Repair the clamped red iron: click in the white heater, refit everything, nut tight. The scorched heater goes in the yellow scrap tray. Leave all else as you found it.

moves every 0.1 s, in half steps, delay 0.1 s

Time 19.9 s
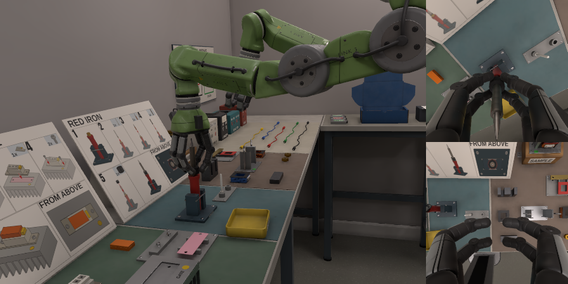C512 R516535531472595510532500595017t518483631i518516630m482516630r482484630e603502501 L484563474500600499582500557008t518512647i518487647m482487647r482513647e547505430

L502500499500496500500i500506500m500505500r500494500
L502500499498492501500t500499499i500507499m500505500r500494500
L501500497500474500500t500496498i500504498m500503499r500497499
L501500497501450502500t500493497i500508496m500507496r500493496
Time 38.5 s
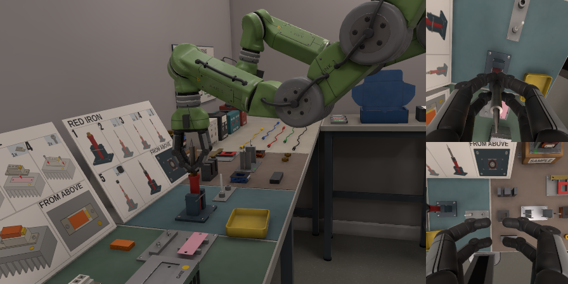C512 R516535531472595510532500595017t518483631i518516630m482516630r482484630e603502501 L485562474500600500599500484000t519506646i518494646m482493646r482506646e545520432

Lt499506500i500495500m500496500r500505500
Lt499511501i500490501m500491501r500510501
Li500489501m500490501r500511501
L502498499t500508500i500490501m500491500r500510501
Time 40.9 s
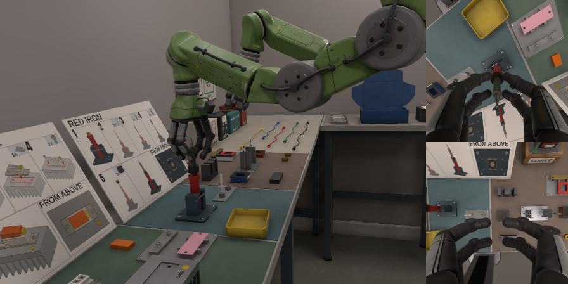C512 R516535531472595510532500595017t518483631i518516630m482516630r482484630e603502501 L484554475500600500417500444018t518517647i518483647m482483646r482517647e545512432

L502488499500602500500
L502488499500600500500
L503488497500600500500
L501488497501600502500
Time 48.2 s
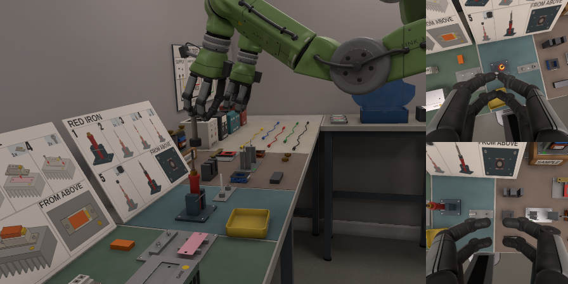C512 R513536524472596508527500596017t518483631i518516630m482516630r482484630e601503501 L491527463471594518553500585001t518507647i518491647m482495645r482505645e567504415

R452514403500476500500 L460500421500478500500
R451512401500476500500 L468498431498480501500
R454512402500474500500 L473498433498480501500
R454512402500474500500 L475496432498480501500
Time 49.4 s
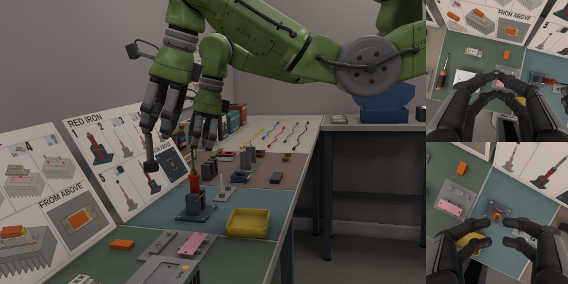C512 R488553475474597496485500599017t518483631i518516630m482516630r482484630e580505490 L473527415466594505512499599001t518507647i518491647m482495645r482505645e563504405

R503526503 L498498475
R503510503 L501498493498498501500
L503498501
hold
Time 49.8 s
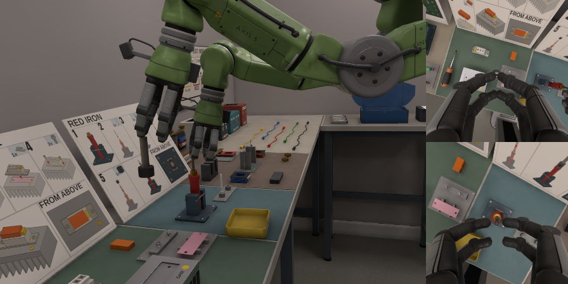C512 R488558475474596496485500599017t518483631i518516630m482516630r482484630e581507490 L473527410466594503508500600001t518507647i518491647m482495645r482505645e563504404

hold
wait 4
R501498504 L503498503
hold
L503498503
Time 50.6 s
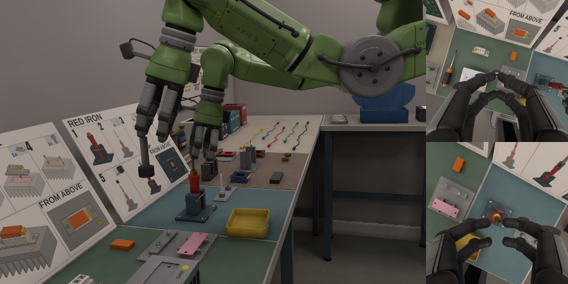C512 R488558475474596496485500599017t518483631i518516630m482516630r482484630e581507490 L473527411466594503508500600001t518507647i518491647m482495645r482505645e563504404

hold
hold
R503504501
R503510501
R502514499
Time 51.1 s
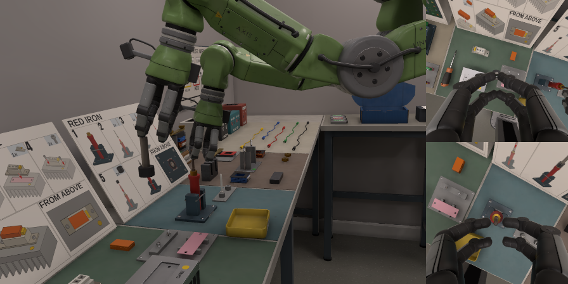C512 R488559475474596496485500599017t518483631i518516630m482516630r482484630e581508490 L473527411466594503508500600001t518507647i518491647m482495645r482505645e563504404

R502512499
R502506499
R503502501
hold
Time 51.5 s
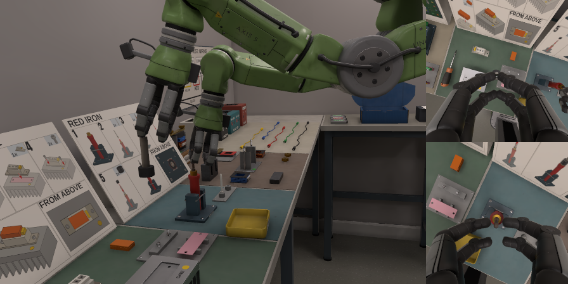C512 R488561475474596496485500599017t518483631i518516630m482516630r482484630e581508490 L473527411466594503508500600001t518507647i518491647m482495645r482505645e563504404

hold
hold
Rt500506500i500495500m500495500r500505500
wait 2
Rt500504500i500495500m500495500r500505500
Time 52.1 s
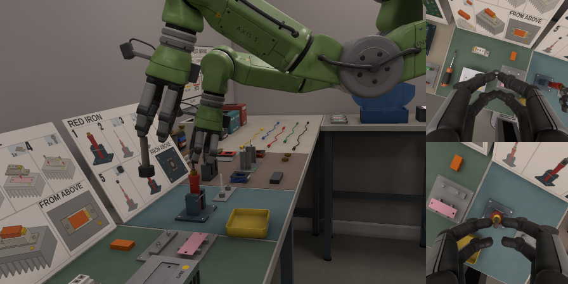C512 R488561475474596496485500599010t518488631i518513630m482513630r482487630e581509490 L473527411466594503508500600001t518507647i518491647m482495645r482505645e563504404

Ri500495500m500495500r500505500
Rt500498499i500495500m500495500r500505500
Rt500497499i500501500m500495500r500505500
Rt500503498i500495497m500496498r500504498
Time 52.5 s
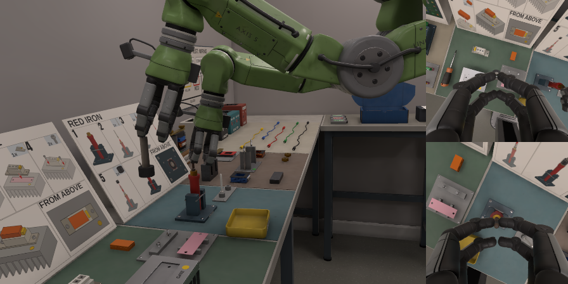C512 R488561475474596496485500599004t518489631i518509631m482508630r482492630e581509490 L473527411466594503508500600001t518507647i518491647m482495645r482505645e563504404

Rt500513493i500484489m500486489r500514489
Rt500519487i500475480m500477480r500523480
Rt500519486i500474478m500475478r500525478
Rt500519486i500472478
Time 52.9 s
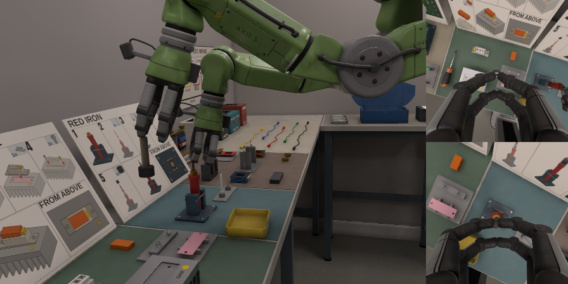C512 R488561475474596496485500599001t518491630i518508630m482506629r482494629e581509490 L473527411466594503508500600001t518507647i518491647m482495645r482505645e563504404

hold
Ri500472477m500476480r500525480
hold
R503496501
R503490501
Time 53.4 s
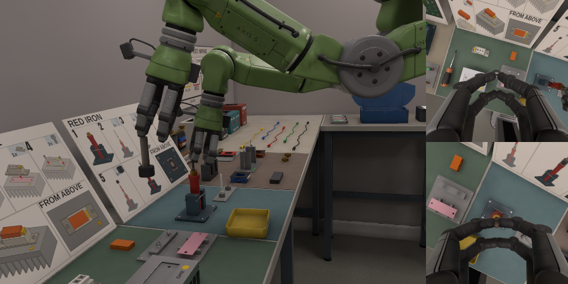C512 R488561475474596496485500599000t518492630i518508630m482505628r482495629e581508490 L473527411466594503508500600001t518507647i518491647m482495645r482505645e563504404

R503484501
R502478499
R502472499
R502470499t500519484i500472474
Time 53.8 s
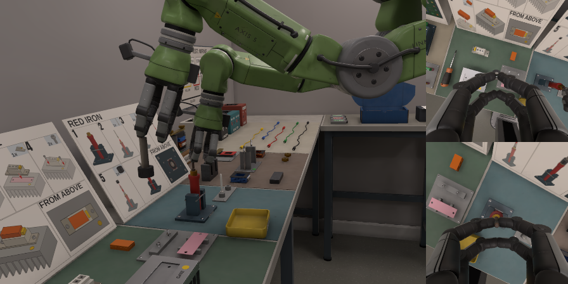C512 R488560475475597496485500599000t518492631i518508631m482505628r482495629e581508490 L473528411466594503508500600001t518507647i518491647m482495645r482505645e563505404

R504476500
R507496501
hold
R501502502
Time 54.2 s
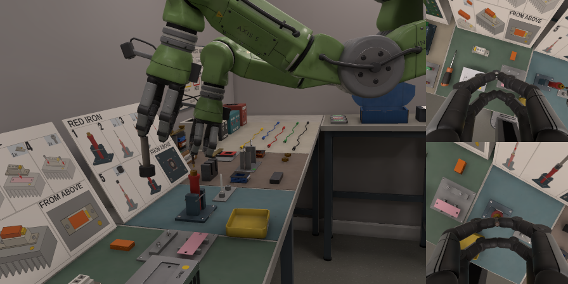C512 R488556475473596496485500599000t518492631i518508631m482505628r482495629e581507490 L473527411466594503508500600001t518507647i518491647m482495645r482505645e563504404

hold
hold
hold
hold
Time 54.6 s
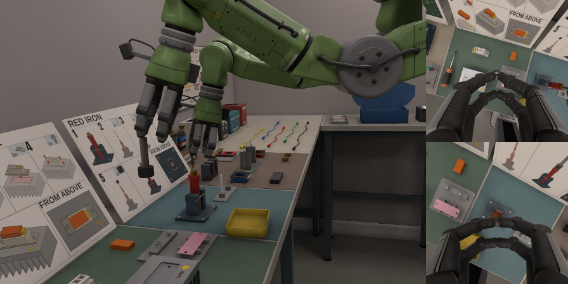C512 R488557475474596496485500599000t518492631i518508631m482505628r482495629e580507490 L473528411466594503508500600001t518507647i518491647m482495645r482505645e563504404

hold
hold
R506478498500502500500t500517486i500473477m500477482r500523482
R514462492500504500500t500514489i500477482m500481486r500519486
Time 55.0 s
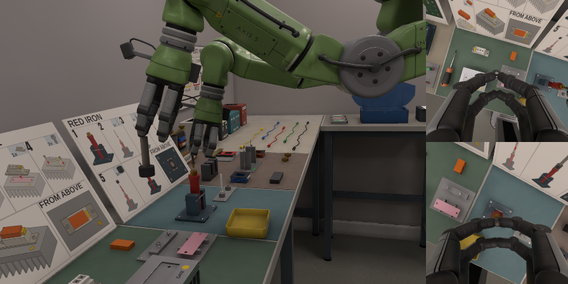C512 R488556475474596496485500599000t518492631i518508631m482505629r482495629e581506490 L473527411466594503508500600001t518507647i518491647m482495645r482505645e563504404

R540468471499514498500t500512490i500480484m500483488r500517488
R567490452500526496500t500511491i500482486m500485490r500515490
R579504440500532496500t500510492i500483487m500487491r500513491
R581514439500532496500t500510493i500484489m500488492r500512492 L504496500
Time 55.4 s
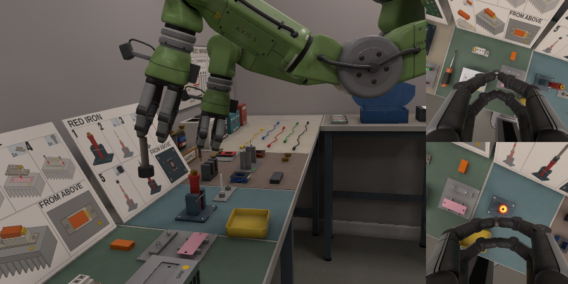C512 R495551470474597498495500600000t518492631i518508631m482505629r482495629e585507488 L473528411466594502508500600001t518507647i518491647m482495645r482505645e563504404

R577526441500530494500t500509494i500485490m500488493r500512493
R573536445500530494500i500486490m500489493r500511493
R568546449498528494500t500508494
R561548454499524496500i500487491m500490494
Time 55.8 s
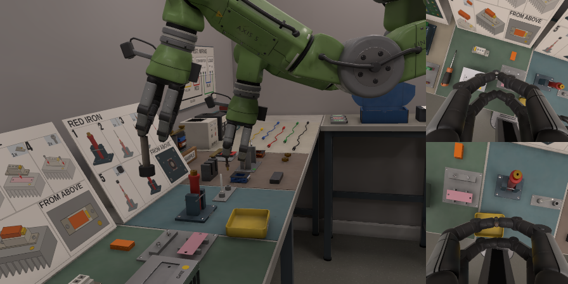C512 R511556457478597504517500599000t518491631i518508631m482505629r482495629e595510485 L473527411466594503508500600001t518507647i518491647m482495645r482505645e562504404

R550540465499518496500t500507496i500489493m500492496r500508495
R535526475499512498500t500504498i500493496m500495498r500505498
R519514488499506498500i500494496m500497498r500503498
R507504497
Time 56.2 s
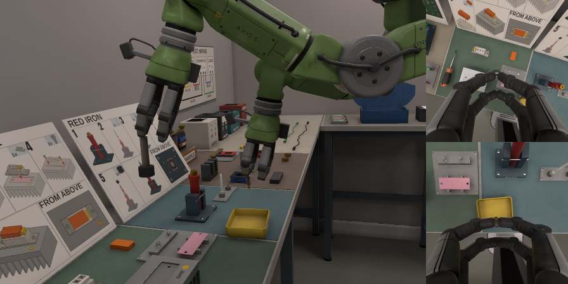C512 R521565450480598506531500595001t518491631i518508631m482505629r482494630e600514485 L473527411466594503508500600001t518507647i518491647m482495645r482505645e562504404

R503500501
Rm500496498
hold
hold
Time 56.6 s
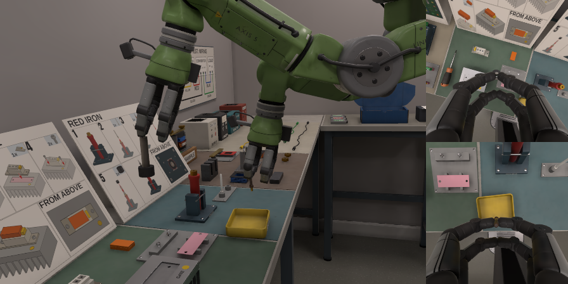C512 R522565449481598506531500595002t518491631i518508631m482506629r482494629e600514485 L473527411466594503508500600001t518507647i518491647m482495645r482505645e562504404

R508522499499496496500t500503498i500494497m500497499
R512548497497494493500i500495497r500503499
R516566498496490489500m500498499r500502499
R514568497496490489500
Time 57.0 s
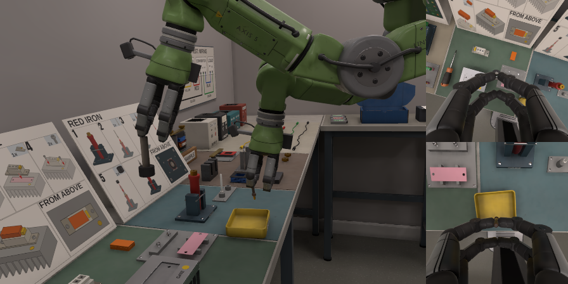C512 R523572449485599505529500596002t518491631i518508631m482506630r482494630e600516485 L473527411466594503508500600001t518507647i518491647m482495645r482505645e563504404

R512562497497492493500i500496498
R508550499499494496500i500495497m500497498r500503498
R503540501
R495530504t500502499i500496498m500498499r500502499
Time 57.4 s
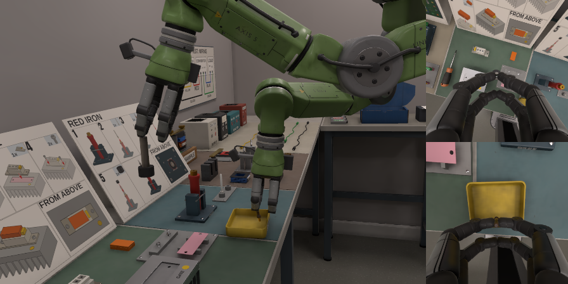C512 R525584448490599503523500597002t518491631i518508631m482506630r482494630e599519485 L473527411466594503508500600001t518507647i518491647m482495645r482505645e562504404

R485520506
R477516507
R477520507499500498500
R481522507t500503498i500496498m500497498r500503498
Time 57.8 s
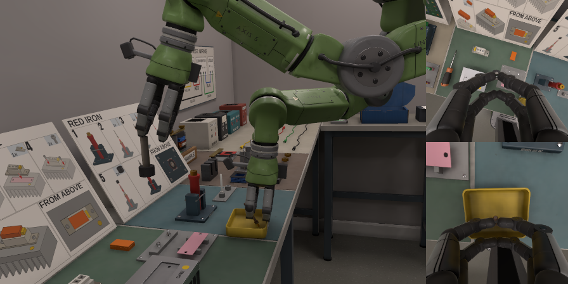C512 R521589449490599502523500597002t518491631i518508630m482506630r482494630e596520484 L473527411466594503508500600001t518507647i518491647m482495645r482505645e563504404

R491516506t500504498i500495498
Rm500496498r500504498
Rt500502499i500497498m500498499r500502499
hold
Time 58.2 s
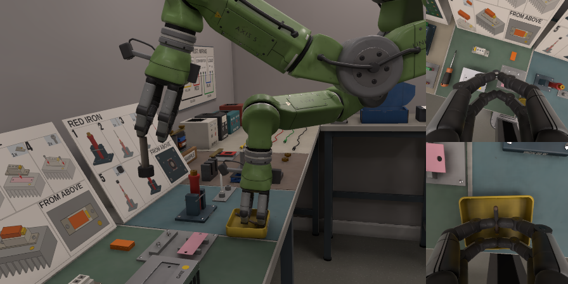C512 R519591450491600502523500597001t518491630i518508631m482506629r482494630e593520483 L473527411466594503508500600001t518507647i518491647m482495645r482505645e563504404

hold
hold
Ri500497499r500501499
Rt500501500i500499500m500499500r500501500
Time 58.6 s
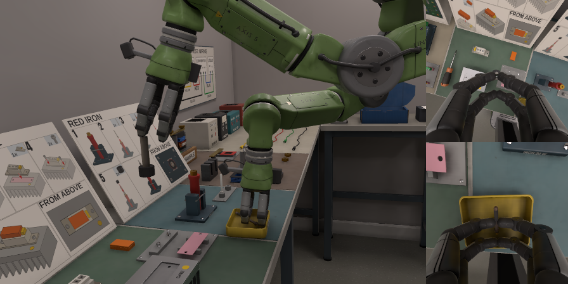C512 R519591450490600502523500597002t518491630i518508630m482506630r482494630e594520483 L473527411466594503508500600001t518507647i518491647m482495645r482505645e563504404

Rt500499500i500501500m500501500r500499500
Rr500499500
Rt500498500i500502500m500502500r500498500
Rt500497500i500503500m500503500r500497500
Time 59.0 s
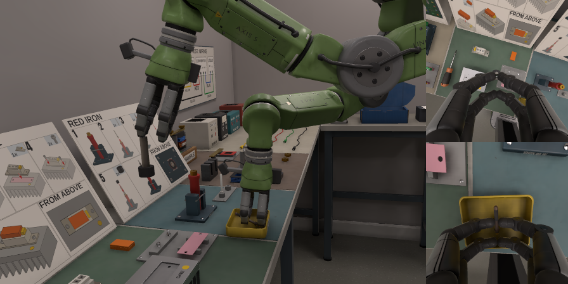C512 R519591450490600502523500597004t518490631i518509631m482507630r482492630e594520483 L473527411466594503508500600001t518507647i518491647m482495645r482505645e563504404

Rt500495500i500505500m500506500r500494500
Rt500495500i500505500m500507501r500493501
Ri500504500
hold
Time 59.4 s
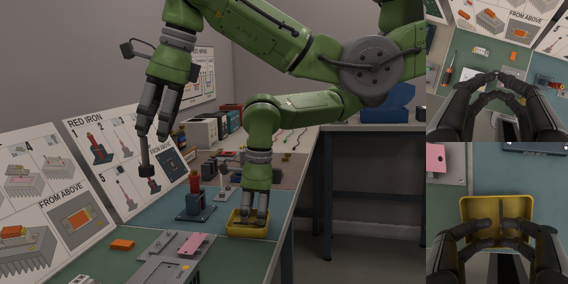C512 R519591450490600502523500597014t518485631i518514631m482513630r482486630e594520483 L473527411466594503508500600001t518507647i518491647m482495645r482505645e563504404

Rm500502500
Rr500499500
R503496501
R503476501
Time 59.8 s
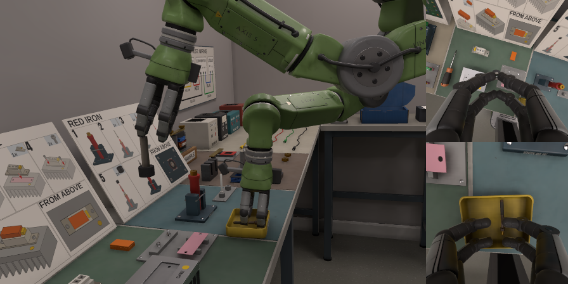C512 R519591450490600502523500597016t518484631i518516631m482516630r482484631e594520483 L473527411466594503508500600001t518507647i518491647m482495645r482505645e563504404

R501452502
R499430509501500502500
R499418518501498502500
R495408535501496504500
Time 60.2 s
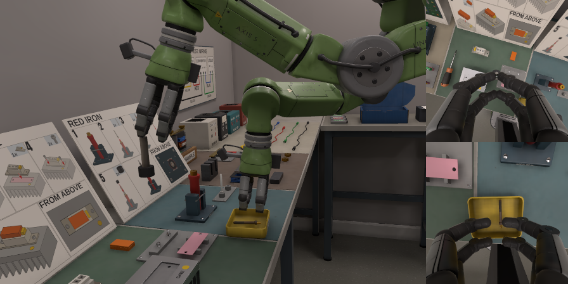C512 R519580450489599502523500597016t518484631i518516631m482516630r482484631e594518484 L473527411466594503508500600001t518507647i518491647m482495645r482505645e563504404

R490406551502494506500
R486410568502492506500
R485418580500492506500
R481432592501490508500e510472524 Le498502501
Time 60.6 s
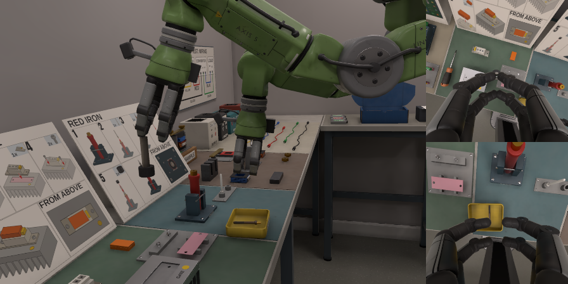C512 R516562461485599502518501598016t518484631i518516631m482516630r482484631e596513487 L473527411466594503508500600001t518507647i518491647m482495645r482505645e563504404

R478448600504490509500
R476470607504488509500
R478488610504488509500
R477508604502490510500
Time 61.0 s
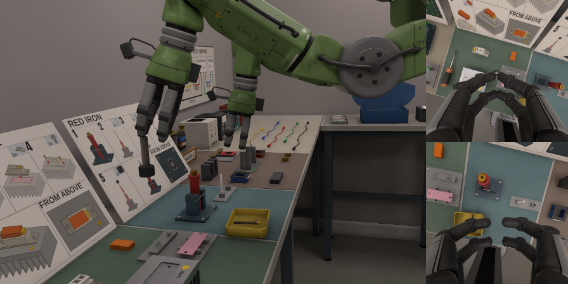C512 R511553482479598501510501599016t518484631i518516631m482516630r482484631e598509492 L473527411466594503508500600001t518507647i518491647m482495645r482505645e562505404

R480526594502492510500
R486550566503494507500
R492564538
R499564518
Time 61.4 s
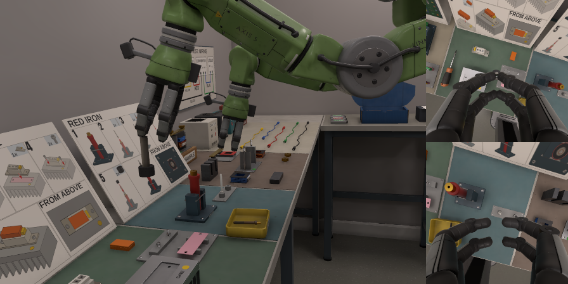C512 R506562500473596501505500600016t518484631i518516631m482516630r482484631e599513496 L473527411466594502508500600001t518507647i518491647m482495645r482505645e562505404

R502554510
R501532504
hold
hold
